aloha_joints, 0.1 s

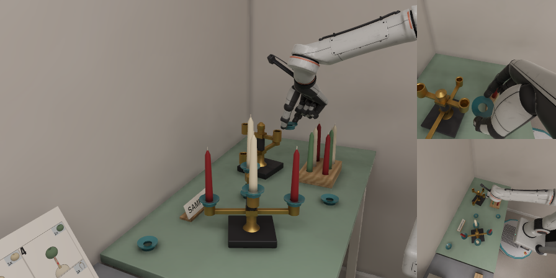R joints -6 4 107 -65 78 106, 614 -92 223, 37 -1 -93, -14 -99 -4, 31, tips 21 31 177, 22 102 178, 9 64 89, -15 61 79, -31 59 72. Torso joints 368. Base. Camera 112 1088 627, 55 -76 -34, -82 -58 -3
[-0.101, 0.065, 1.860, -1.136, 1.363, 1.857, 0.22, 0.021, 0.031, 0.177, 0.022, 0.102, 0.178, 0.009, 0.064, 0.089, -0.015, 0.061, 0.079, -0.031, 0.059, 0.072, 0.368, 0.000, 0.000, 0.000]

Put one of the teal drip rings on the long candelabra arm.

[-0.016, 0.139, 1.763, -1.137, 1.352, 1.830, 0.11, 0.022, 0.041, 0.175, 0.022, 0.093, 0.176, 0.009, 0.064, 0.089, -0.015, 0.061, 0.079, -0.030, 0.059, 0.072, 0.368, 0.000, 0.000, 0.000]
